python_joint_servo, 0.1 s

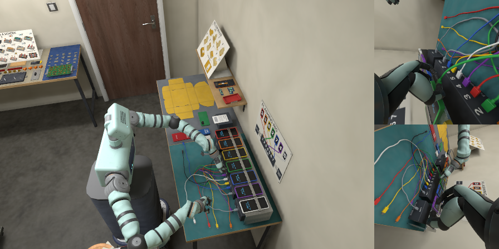R joints 53 81 -48 110 99 -44 -38, 531 -267 225, 56 -11 -82, 20 98 0, 11, tips 15 23 91, 14 56 92, 6 37 63. L joints 66 30 -55 71 74 -49 -30, 645 40 128, 55 10 -83, -18 98 0, 2, tips 15 -29 90, 19 -49 93, 5 -38 52. Torso joints 281. Base. Camera 446 -914 1635, -2 67 -75, 100 -1 -3
right.servo_j([0.920, 1.410, -0.843, 1.926, 1.729, -0.769, -0.663])
right.gripper.move(0.011)
right.move_thumb(0.015, 0.023, 0.091)
right.move_index(0.014, 0.056, 0.092)
right.move_middle(0.006, 0.037, 0.063)
left.servo_j([1.144, 0.532, -0.965, 1.236, 1.283, -0.854, -0.515])
left.gripper.move(0.002)
left.move_thumb(0.015, -0.029, 0.090)
left.move_index(0.019, -0.049, 0.093)
left.move_middle(0.005, -0.038, 0.052)
torso.move(0.281)
base.move(0.000, 0.000, 0.000)

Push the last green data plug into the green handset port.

right.gripper.move(0.010)
right.move_thumb(0.014, 0.023, 0.091)
right.move_index(0.014, 0.055, 0.091)
left.servo_j([1.142, 0.532, -0.965, 1.241, 1.278, -0.854, -0.510])
left.gripper.move(0.000)
left.move_thumb(0.016, -0.036, 0.086)
left.move_index(0.016, -0.042, 0.088)
